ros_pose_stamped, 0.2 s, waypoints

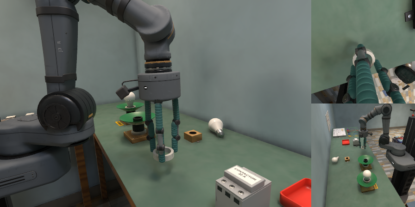R 375 -216 68, 1 -1 -100, 41 -91 1, 51. Camera 173 -582 281, 45 87 -21, 88 -47 -6
pose: {position: {x: 0.3749, y: -0.2160, z: 0.0679}, orientation: {x: 0.978, y: 0.210, z: 0.002, w: 0.003}}
gripper: {position: 0.0511}

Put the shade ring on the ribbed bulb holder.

pose: {position: {x: 0.3779, y: -0.1922, z: 0.1013}, orientation: {x: 0.958, y: 0.287, z: -0.002, w: 0.001}}
gripper: {position: 0.0477}
